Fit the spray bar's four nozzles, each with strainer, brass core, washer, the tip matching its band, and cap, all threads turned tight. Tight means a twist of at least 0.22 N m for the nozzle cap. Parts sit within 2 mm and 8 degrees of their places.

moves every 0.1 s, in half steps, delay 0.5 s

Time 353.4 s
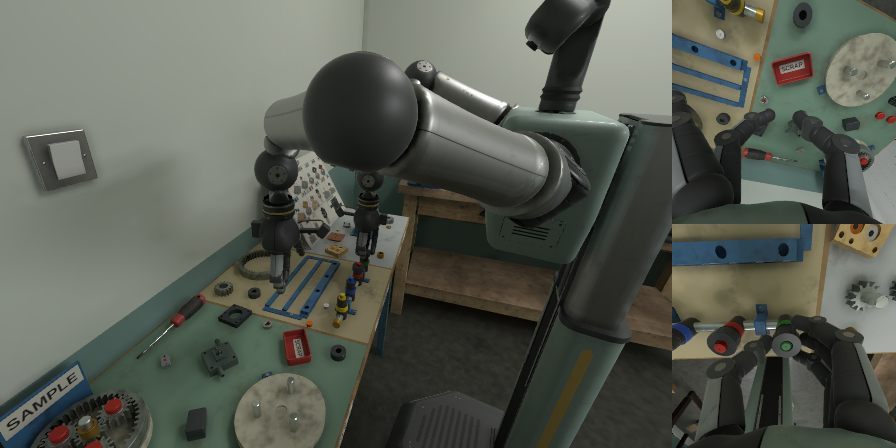C524 R524613457500600500535500594028t500479645i523517645m500525647r477516646e562493502 L473589386500600500493500400020t500519645i523398629m500482647r477398629e505501322

R503502503500604500500
R503502503498604501500
R505502502499604503500e499526513
R505502502501604502500
R504502500500602500500
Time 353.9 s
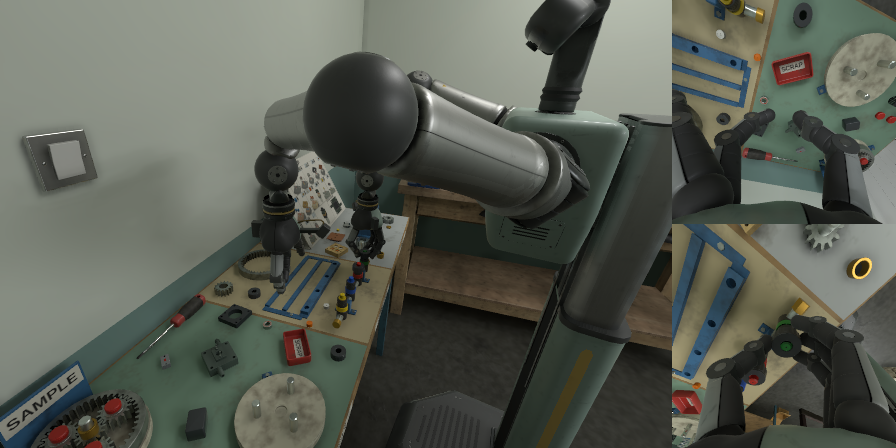C524 R524613458500600500596500529028t500479645i523517645m500525647r477516646e562499507 L473589386500600500493500400020t500519645i523398629m500482647r477398629e505502321

R504502500500602500500
R504502500500604500500
R506502500499604503500e501522508
R506502500499600503500e500504500
R506502498500604500500e497502497
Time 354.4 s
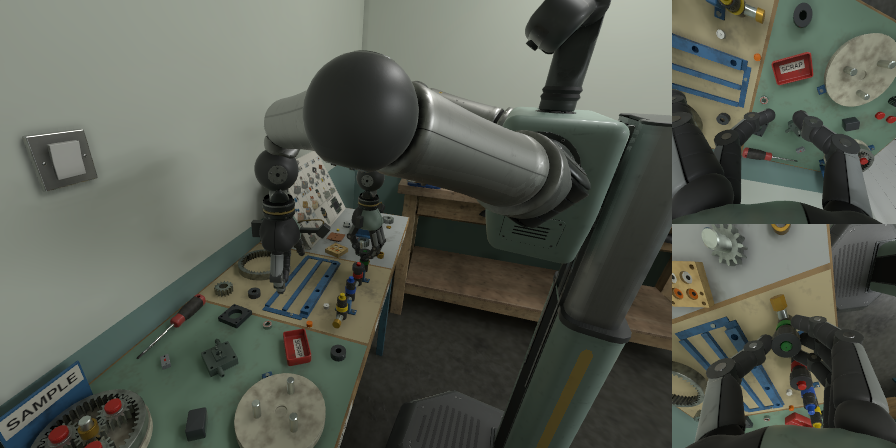C524 R524613459500600500579500439028t500479645i523517645m500525647r477516646e562506512 L473589386500600500493500400020t500519645i523398629m500482647r477398629e505501321

R506502498500604500500
R504502498501604502500e498496496
R504502498501604502500
R504500498501604502500e497506499
R504502498498600501500e498494496
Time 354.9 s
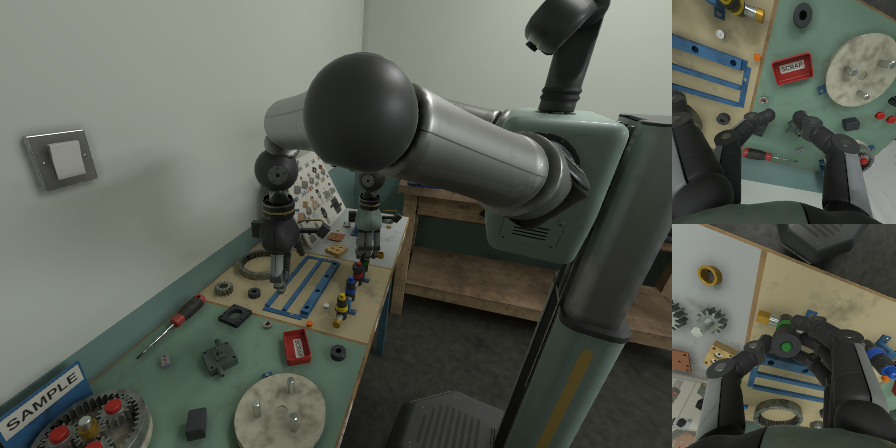C524 R525613459500600500496500400028t500479645i523517645m500525647r477516646e562511514 L473589386500600500493500400020t500519645i523398629m500482647r477398629e505502321

R504502498498588501500
R504500498500568500500
R504502500500540500500
hold
R504500500
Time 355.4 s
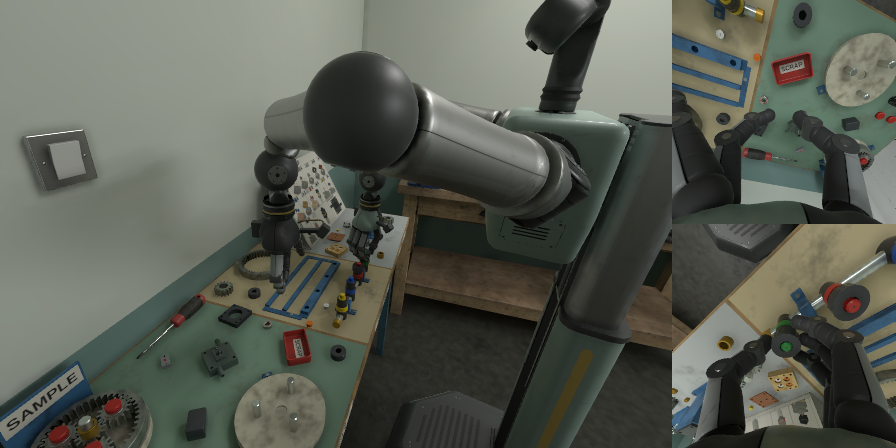C524 R525613458500600500415500447028t500479645i523517645m500525647r477516646e562512514 L473589386500600500493500400020t500519645i523398629m500482647r477398629e505501321

hold
R503498501500500500500t500505499m500490498
hold
Rm500489497
hold
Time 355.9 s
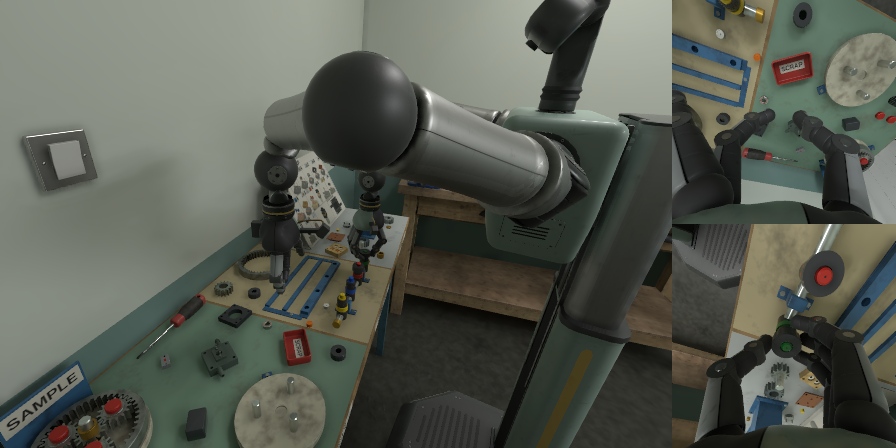C524 R525613458500600500401500486028t500479645i523517645m500525647r477516646e562513514 L473589386500600500493500400020t500519645i523398629m500482647r477398629e505501321

Rt500504499m500490498
R504500500t500502499m500496499
R504502500500498500500t500499500m500501500
R504502500500494500500i500501500r500501500
R503500501500490500500t500499500i500502500m500501500r500502500
R503500501500478500500t500498500
R503500501500462500500t500497500i500503500m500502500r500503500
R503500503500436500500t500493500i500507501m500505500r500508501
R502500504500412500500t500492500i500509501m500507500r500510501e498480490
R500500504500400500500t500494500i500508501m500504500
R499500503500394500500i500506500m500500499r500506500e498474486
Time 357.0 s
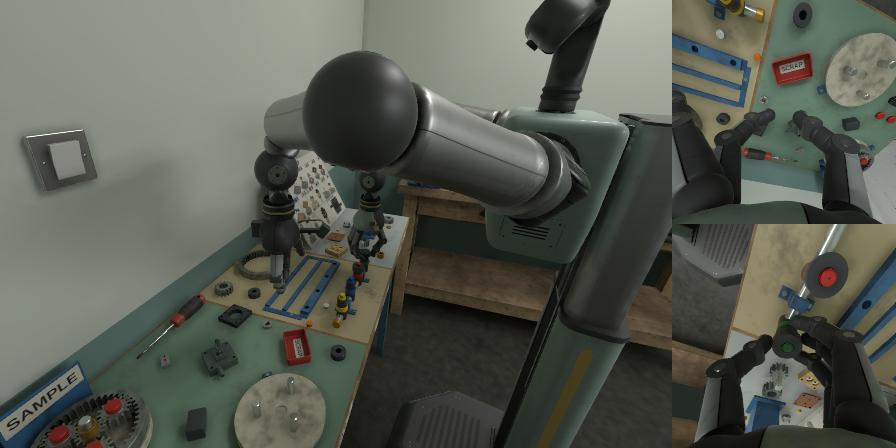C524 R525614458500600500402500482032t500478645i523517646m500527647r477517646e562513514 L473589386500600500493500400020t500519645i523398629m500482647r477398629e505501321

R501500502500394500500m500498499r500503500
R501498502500392500500i500502500m500497500
R501500502502396499500e497476482
R501500502502398499500m500498500
R500498500499394498500e498474479
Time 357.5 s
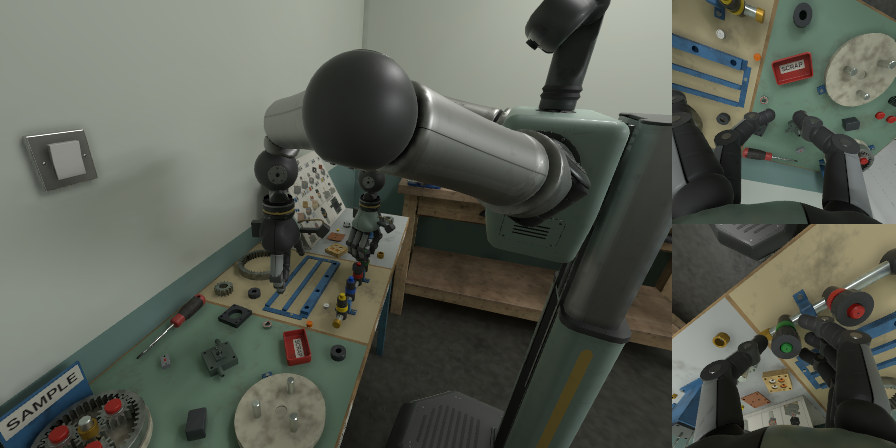C524 R525614458500600500434500425044t500471645i523526646m500533647r477526646e562509513 L473589386500600500493500400020t500519645i523398629m500482647r477398629e505501322

R500498500499396498500
R500498500500396500500
R502500499500394500500e498474475
R502500499500396500500
R502498499500394500500
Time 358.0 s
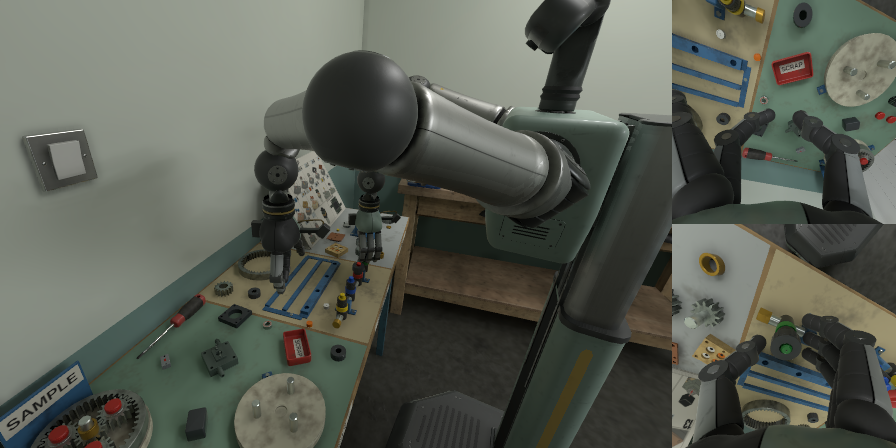C524 R525614458500600500527501404043t500470645i523529646m500530647r477529646e562502509 L473589386500600500493500400020t500519645i523398629m500482647r477398629e505501321

R504498498500396500500
R504498498502394499500
R504498498501396497500e498490484
R504498498499394498500
R504500500500394500500e498502501
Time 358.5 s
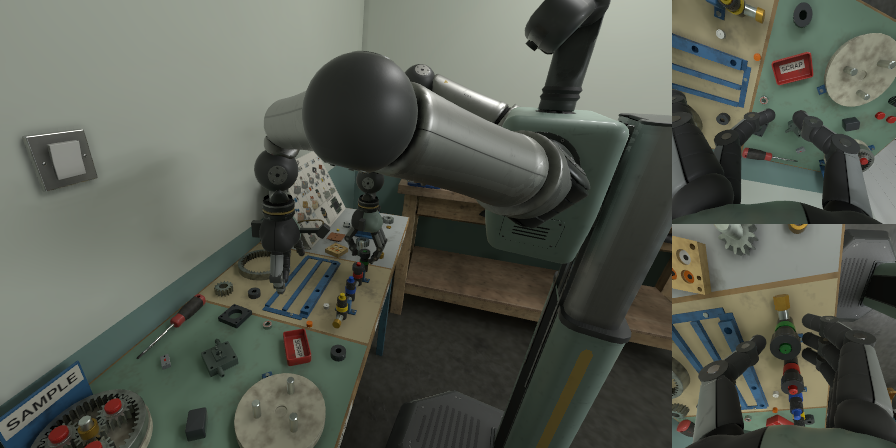C524 R524615458500600500595500470042t500470645i523529646m500529646r477529646e562494503 L473589386500600500493500400020t500519645i523398629m500482647r477398629e505501322

R504498500500392500500
R504498500499394498500e499502498
R504498500500396500500
R504498500500394500500e499504503
R504498500500398500500t500501500i500499500m500499500r500499500
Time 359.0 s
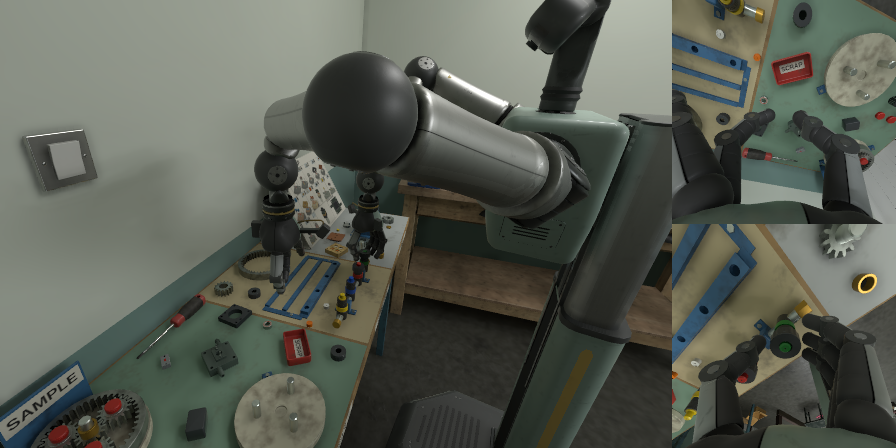C524 R524614457500600500578500563042t500470645i523529646m500529646r477529646e562490498 L473589386500600500493500400020t500519645i523398629m500482647r477398629e505501322

R504500500499406498500t500505500i500496500m500496500r500496500
R503498503500420500500i500495500m500492500r500495500
R503498501500440500500t500505500m500495500
R503498501500460500500t500505500i500495500m500495500r500495500
Rt500505500i500495500m500501500r500495500
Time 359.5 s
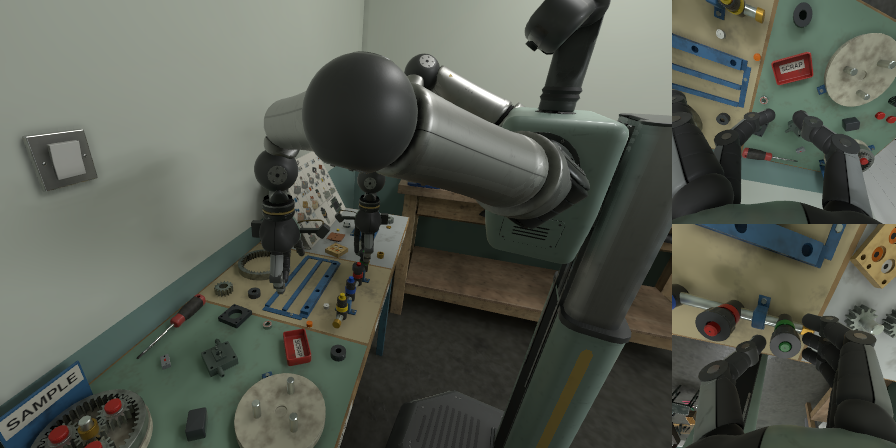C524 R525614457500600500488500599042t500470645i523529646m500529646r477529646e562489498 L473589386500600500493500400020t500519645i523398629m500482647r477398629e505501322

R504500498500502500500
R504498498500520500500t500503499i500499500m500497499r500499500
R502498499500538500500t500507497i500499499m500493498r500499499
R501500502500560500500t500511496i500497499m500489498r500497499
R500500500501578502500t500507497i500498499m500492498r500498499
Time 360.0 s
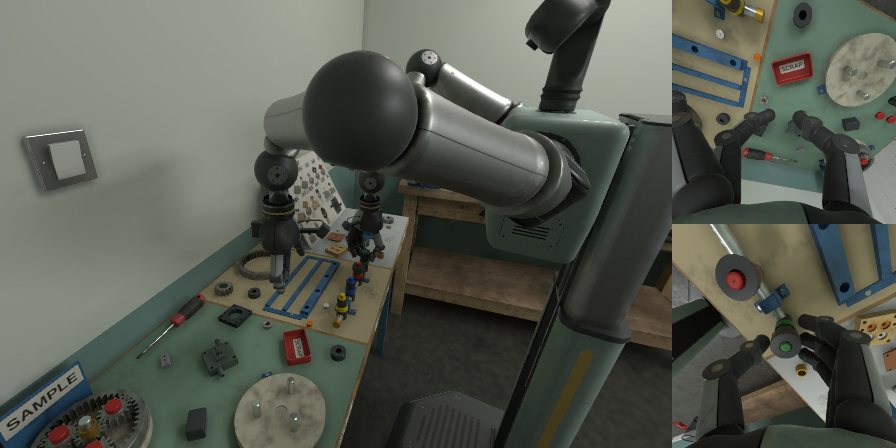C524 R525614458500600500429500571033t500475645i523524646m500525647r477524646e562486494 L473589386500600500493500400020t500519645i523398629m500482647r477398629e505501322

R501498502501592502500t500503499m500493499
R501498502499600503500i500501500
R501500502499602503500r500501501
R501498502500604500500t500505499
R501498502500606500500t500505499
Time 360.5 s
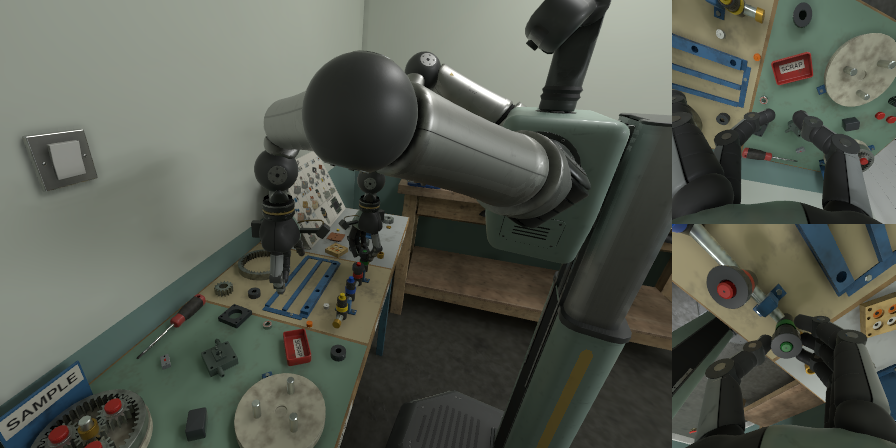C524 R525614457501600500450500587029t500479644i523520646m500525647r477520646e562488496 L473589386500600500493500400020t500519645i523398629m500482647r477398629e505501322

R501500502501602502500t500506498i500499500r500499499e497524514
R501500502501602502500t500506499
R503498501501604502500t500507498
R503498503499604503500t500508498i500499500m500493498r500499500
R503500503499604503500t500509497i500498500m500492498r500499500e500526515
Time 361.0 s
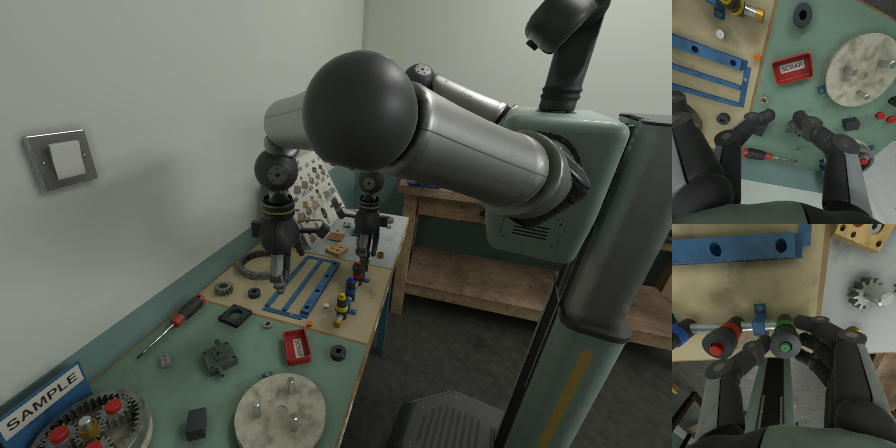C524 R524614457500600500540500592029t500477644i523519645m500524647r477519646e561495504 L473589386500600500493500400020t500519645i523398629m500482647r477398629e505501322

R503500503500604500500t500510497m500491498r500498500
R505498502500604500500t500512496i500497499r500498499
R505498502499602503500t500511496
R505500502499604503500t500512496m500489497r500498499e500524511
R507498501500604500500r500498500
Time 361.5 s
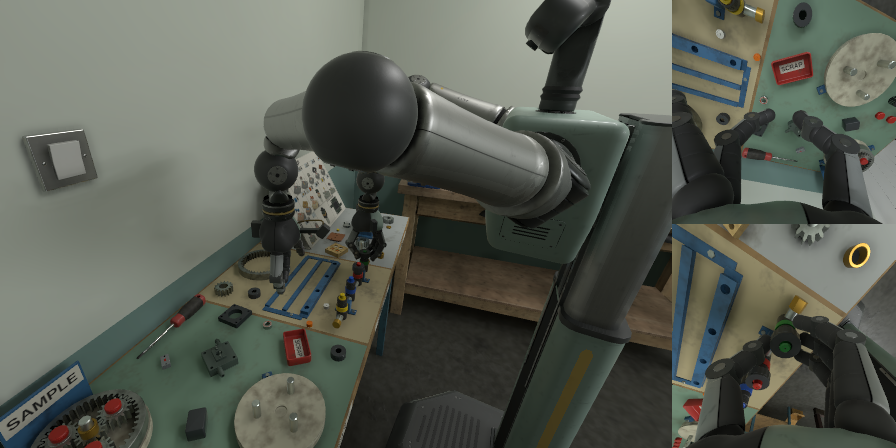C524 R524614458500600500598500518029t500478645i523519645m500524647r477518645e561503509 L473589386500600500493500400020t500519645i523398629m500482647r477398629e505501321

R506498500500606500500i500499500
R506500500501604502500e500514504
R508498499499604503500e501494497
R507498497498604501500t500510497e500502500
R507498497500606500500e497502497
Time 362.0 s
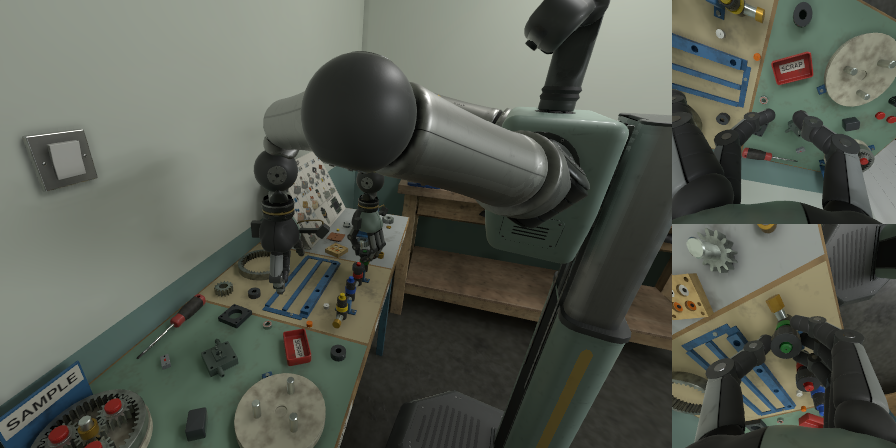C524 R524615458500600500570500429028t500479644i523516645m500525647r477516644e562509513 L473589386500600500493500400020t500519645i523398629m500482647r477398629e505501321

R507498497500606500500t500508497i500501500m500489497r500501500e496500495
R505500496499602503500t500508498i500501501m500490498r500502501e497508499
R505498496499604503500t500507498i500502501m500491498e498498496
R505498496498604501500m500490498e498498494
R505498496500590500500t500507498
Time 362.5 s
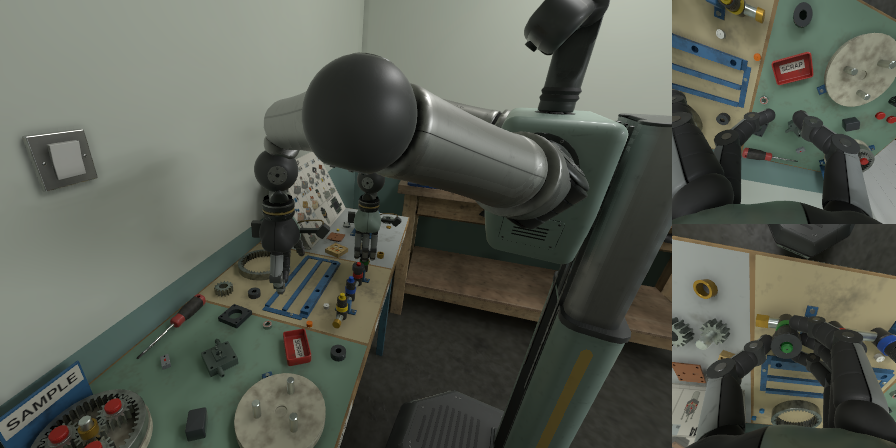C524 R525615459500600500479500402028t500479644i523515645m500525647r477514645e562512514 L473589386500600500493500400020t500519645i523398629m500482647r477398629e505502321

R503498497500574500500
R503500497498544501500t500506498m500491498
hold
R503498497501502502500t500505499
Rr500501500
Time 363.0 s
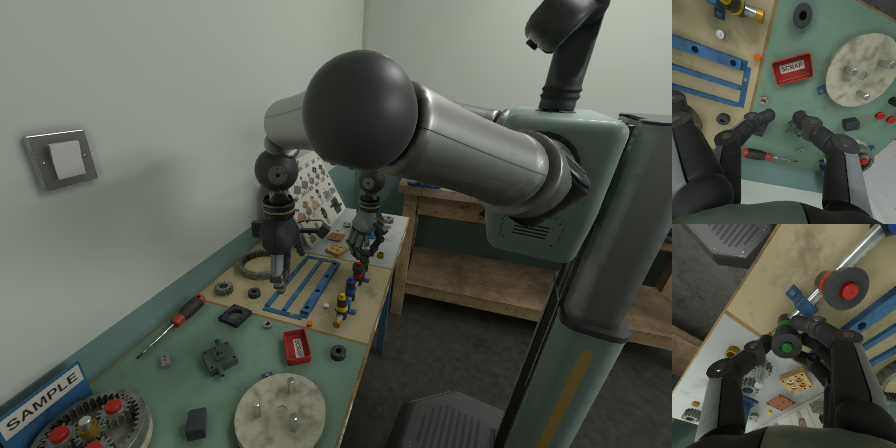C524 R525615458500600500407500464028t500479645i523516645m500525647r477516645e562512514 L473589386500600500493500400020t500519645i523398629m500482647r477398629e505501321

hold
Rt500504499m500493498
Rt500502499m500497499
Rt500500499m500501500
R502498499500494500500t500499500i500501500
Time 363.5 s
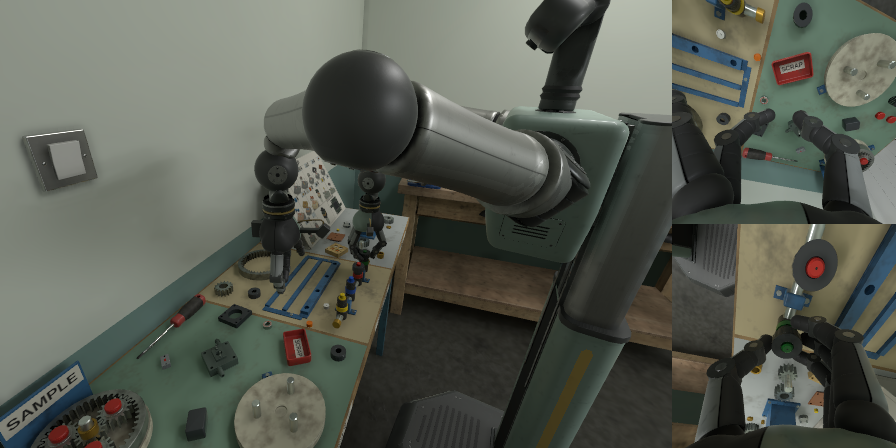C524 R525615458500600500400500499028t500479645i523517645m500525647r477516645e562515515 L473589386500600500493500400020t500519645i523398629m500482647r477398629e505501321

R502498499500490500500t500499500i500502500m500501500r500501500
R503500501500478500500t500499500
R503500501500462500500t500497500i500503500m500502500r500503500e500486496
R502498504499434498500t500493500i500507501m500505500r500508501
R501498502499406498500t500491500i500510501m500506500r500510501
R501500502500394500500t500493500m500503499r500509501
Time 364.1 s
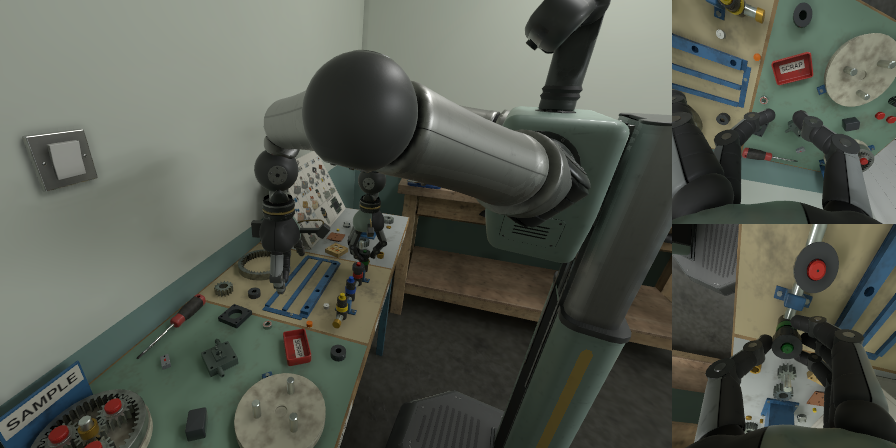C524 R525615458500600501400500497031t500478645i523517645m500527647r477517646e561515514 L473589386500600500493500400020t500519645i523398629m500482647r477398629e505501321

R501500502500392500500t500496500m500500499e499472487
R502498504500392500500t500499500i500503500m500498499
R502498504500392500500m500498500
R501500502502392499500m500498500r500501500e498474484
R500498500502392499500
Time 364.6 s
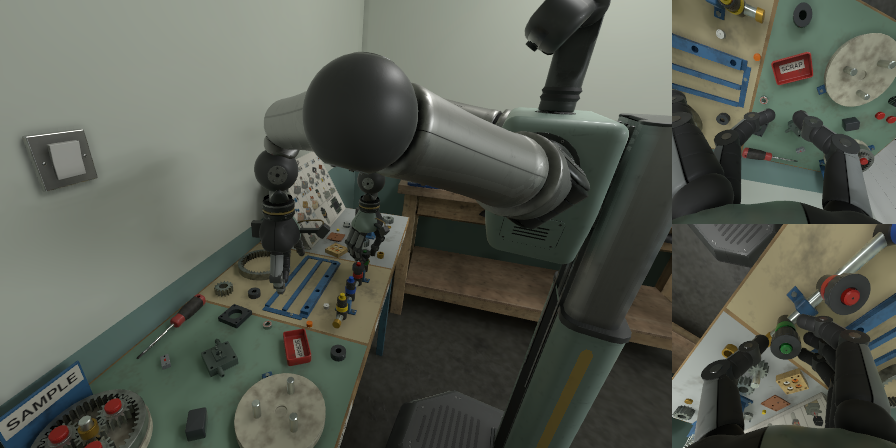C524 R525615458500600500419500442042t500471645i523525646m500532647r477525646e562511513 L473589386500600500493500400020t500519645i523398629m500482647r477398629e505501321

R500498500501392497500
R500498500499390498500e499474481
R502498499499390498500
R503498501500392500500
R502500499500392500500e498474475
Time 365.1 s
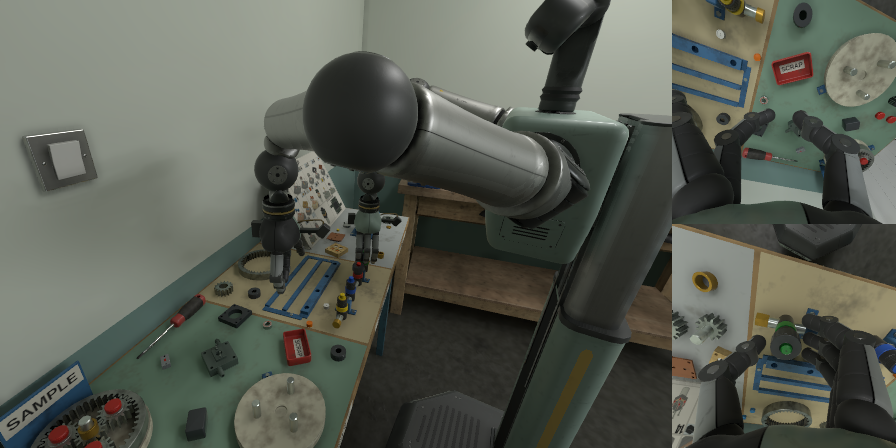C524 R525615458500600500507500400043t500469645i523529646m500530647r477529647e562504510 L473589386500600500493500400020t500519645i523398629m500482647r477398629e505501321

R502498499500392500500
R502498499500394500500
R502498499500390500500
R504498498499392498500e498490486
R504498498499394498500
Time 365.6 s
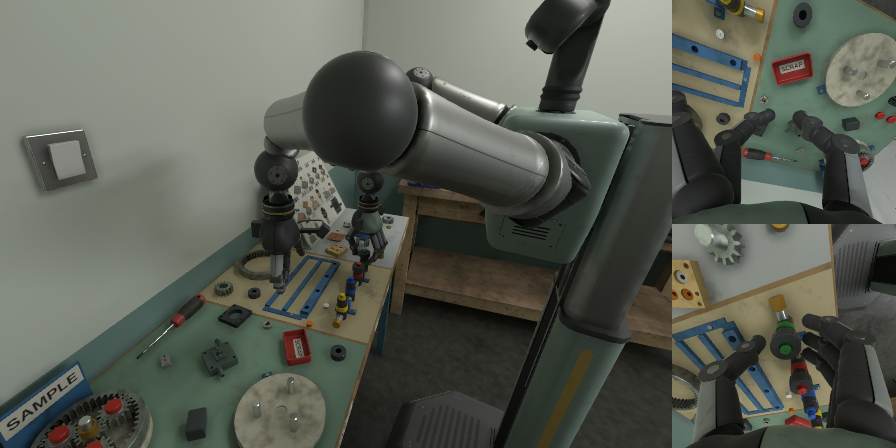C524 R524615458500600500589500455042t500469645i523529646m500529647r477529647e561497505 L473589386500600500493500400020t500519645i523398629m500482647r477398629e505501322

R504500500500392500500e498500496
R504498500500392500500e499502498
R504498500500392500500e499506503
R504498500500392500500
R506498500500392500500e497504499
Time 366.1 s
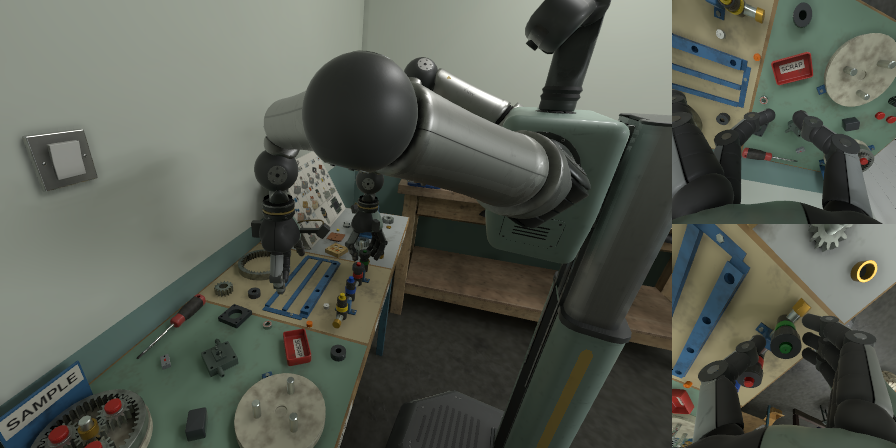C524 R524615457500600499585500552042t500469645i523529646m500529647r477529647e561491499 L473589386500600500493500400020t500519645i523398629m500482647r477398629e505501322

R504498500500394500500t500501500i500499500m500499500r500499500
R504500500500406500500t500505500i500496500m500495500r500495500e498506501
R503498501502420499500i500492500m500492500e497506503
R503498503500440500500t500505500i500495500m500495500r500495500
R503498501500460500500t500505500i500495500m500499500r500495500
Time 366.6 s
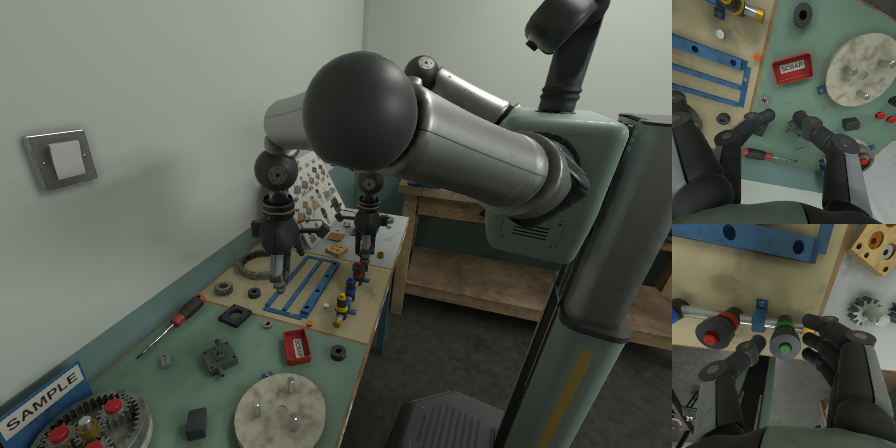C524 R525615457500600500499500600042t500469645i523529646m500529647r477529647e562490498 L473589386500600500493500400020t500519645i523398629m500482647r477398629e505501322

Rt500505500i500496500m500501500r500495500
R502498499500500500500t500501500i500499500m500498500r500499500
R502500499500520500500t500504498i500499499m500495499r500499499
R502500499500538500500t500508497i500497499m500492498r500498499
R502498499498560501500t500512496i500495499m500491498r500496499
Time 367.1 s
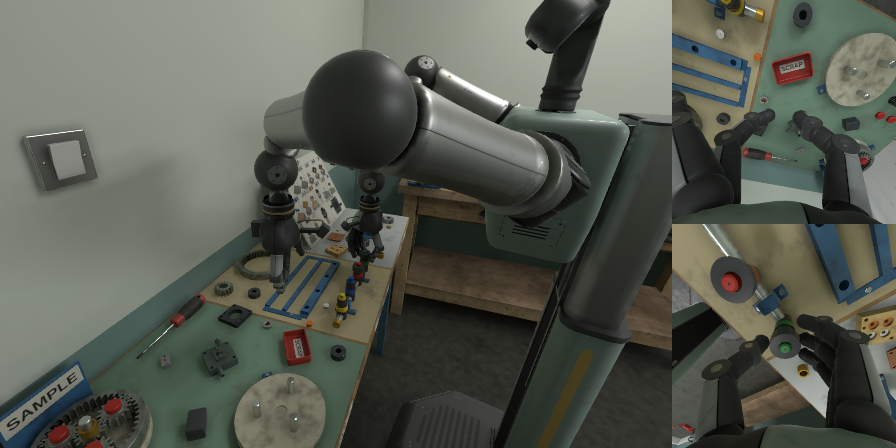C524 R525615458500600500432500573033t500474645i523523646m500525647r477524647e562490498 L473589386500600500493500400020t500519645i523398629m500482647r477398629e505501322

R503498501498576501500t500510497i500496499r500496499
R503498501501590502500t500510497i500496499m500489498r500495499
R503500501501600502500t500510497i500497499e498524516
R501498502500604500500m500488497
R501498502500606500500i500498500
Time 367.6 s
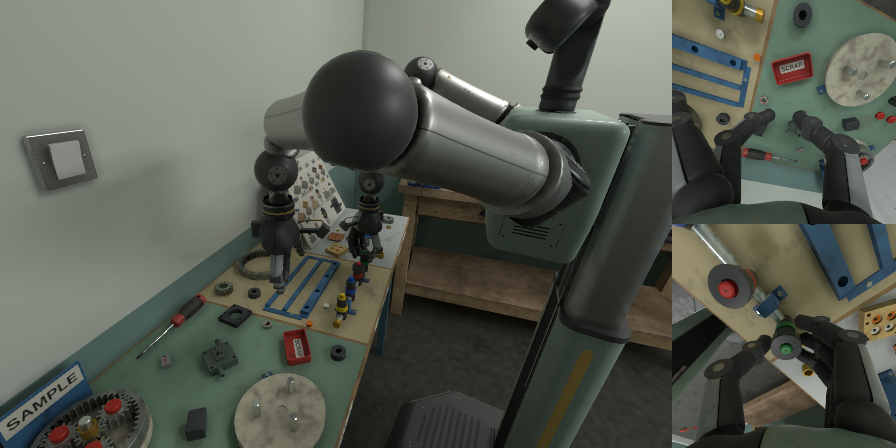C524 R525615457500600500444500583029t500478644i523520646m500525647r477520646e561490498 L473589386500600500493500400020t500519645i523398629m500482647r477398629e505501322

R503500503501606502500r500499500
R503500503499604503500
R503498503498602501500e500524515
R503498503500604500500t500509497
R504500500501604502500t500508497i500501500m500489497r500501500
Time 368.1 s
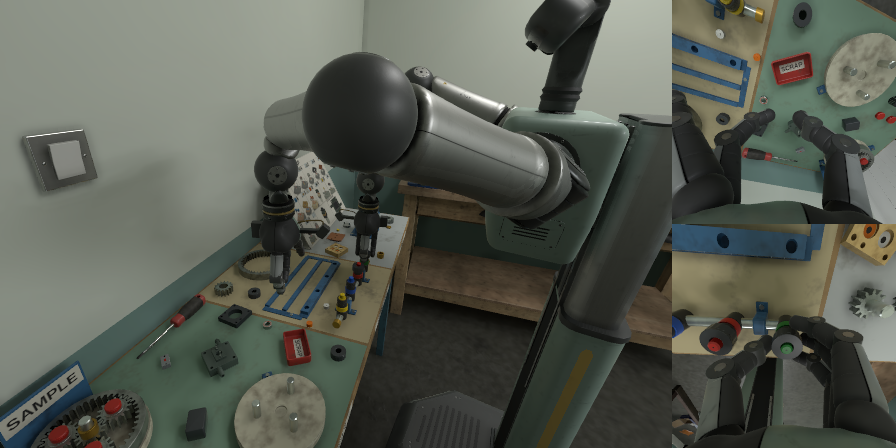C524 R524615457500600500530500595028t500479644i523515645m500525647r477515645e561497504 L473589386500600500493500400020t500519645i523398629m500482647r477398629e505501321

R504498500501602502500t500508498
R505498502498602501500t500507498e500522511
R504500500498604501500t500508498m500490498e500512506
R504498500501604502500
R504498500501604502500
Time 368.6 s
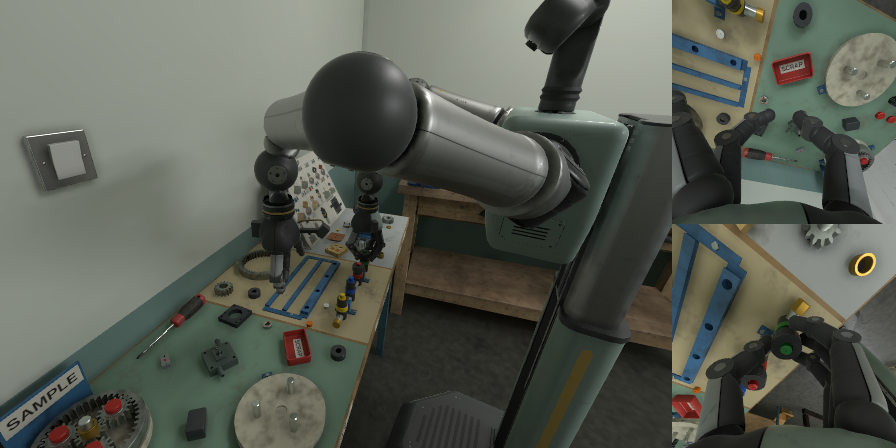C524 R524615458500600500596500527028t500479644i523514645m500525647r477515645e561504509 L473589386500600500493500400020t500519645i523398629m500482647r477398629e505501321

R504500500498606501500
R504500500498606501500e501518508
R504498500501602502500m500491498e498506501
R506498498501604502500t500508498i500501501e498492494
R506500498498604501500t500507498e498496496
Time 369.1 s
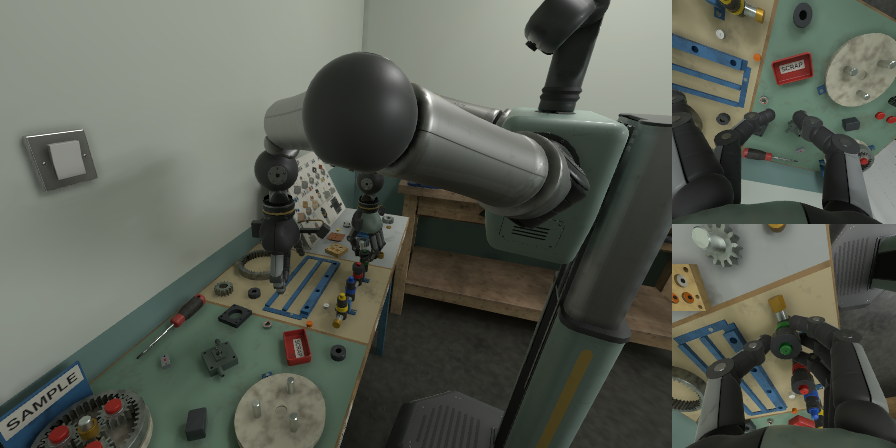C524 R524615458500600501576500435028t500478645i523515645m500524647r477515645e561509512 L473589386500600500493500400020t500519645i523398629m500482647r477398629e505501321

R504498498498604501500r500501501
R504500498498606501500t500506498i500501500m500492498e498500496
R504500498501606502500
R504498498501604502500t500505498r500501500e497510499
R504500498498604501500i500501500e499498498
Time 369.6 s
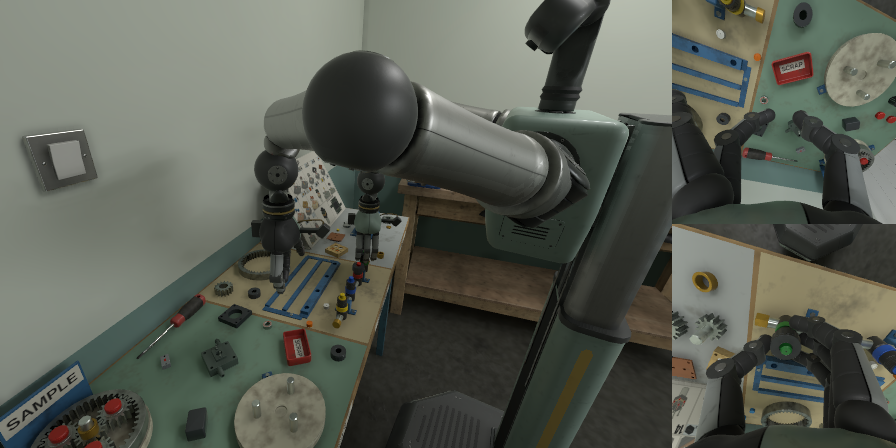C524 R525615458500600500488500401028t500478645i523515645m500524647r477516645e561512514 L473589386500600500493500400020t500519645i523398629m500482647r477398629e505501321

R504500498498590501500
R504498498501574502500t500506498
R504498498500546500500t500508498i500499500m500491498r500499500e498510501
Ri500498499m500490497
Rt500509498r500498500
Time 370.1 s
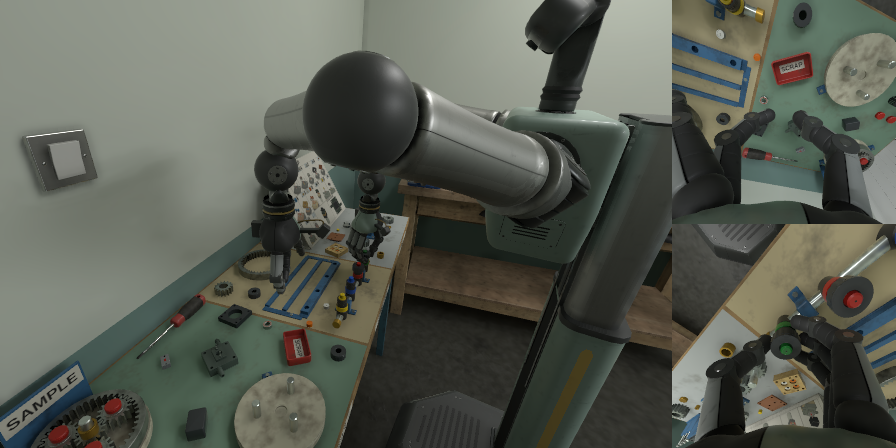C524 R525615458500600500411500455029t500478645i523516646m500524647r477517646e561514514 L473589386500600500493500400020t500519645i523398629m500482647r477398629e505501321

R502498499501500502500t500508498i500498500m500489497
Rt500507498i500499500m500490497
Rt500506499i500500501r500501500
Rt500504499i500501500m500492498r500501500
Rt500502499m500497499
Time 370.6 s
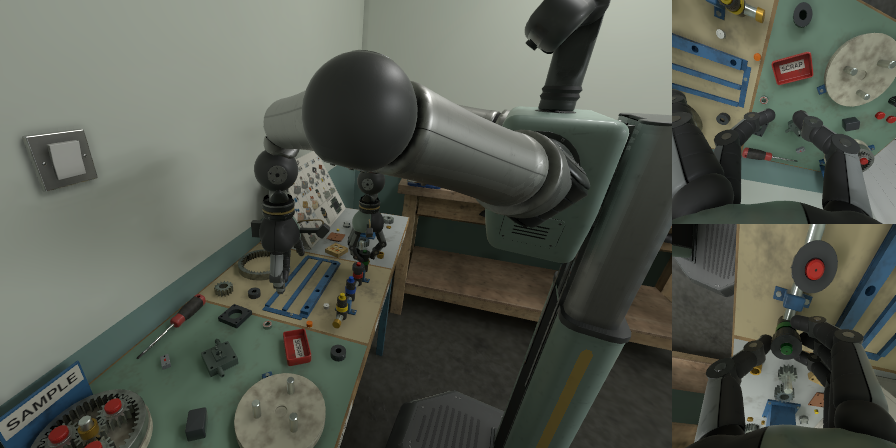C524 R525615458501600500400501499028t500479645i523516645m500525648r477516646e561514514 L473589386500600500493500400020t500519645i523398629m500482647r477398629e505501321

R502500499500498500500t500500499m500501500r500499500
R503500501500496500500r500501500
R503498501500492500500t500499500i500501500m500501500
R503498501500478500500i500502500m500501500r500502500
R503498501500462500500t500498500i500503500m500503500r500503500
R503498503500434500500t500494500i500508501m500505500r500508501e500484494
R502500504499408498500t500491500i500510501m500506500r500511501
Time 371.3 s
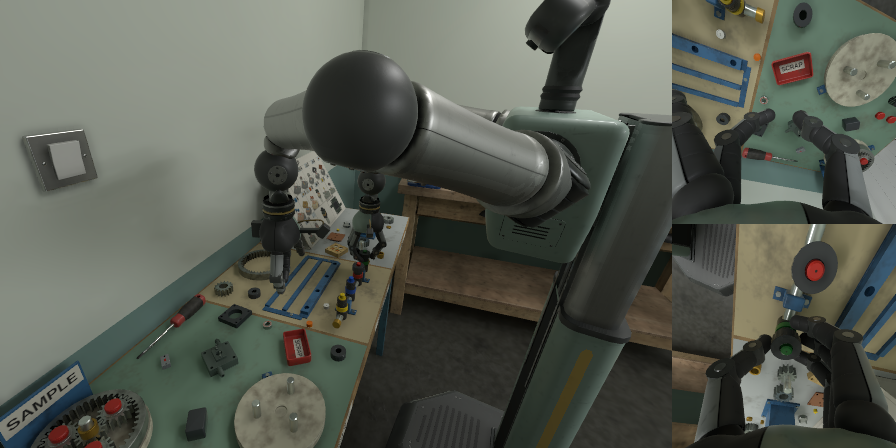C524 R525615458500600500400500498030t500478645i523516645m500526647r477516646e561514514 L473589386500600500493500400020t500519645i523398629m500482647r477398629e505501321

R502498504499394498500i500510501m500503499e499474487
R502498504500392500500t500496500m500500499
R501498502500390500500m500498499r500503500
R503500501500394500500m500498500e498476484
R501500502500392500500
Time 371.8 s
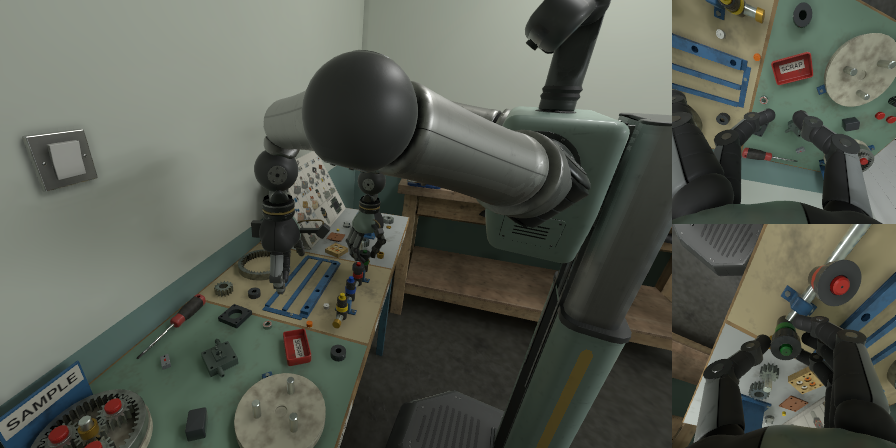C524 R525615458500600500409500459038t500474645i523520646m500529648r477521646e561512513 L473589386500600500493500400020t500519645i523398629m500482647r477398629e505501321

R501498502502394499500e498472479
R500498500502392499500
R500498500499392498500e498474479
R501498502499390498500
R502498499500392500500
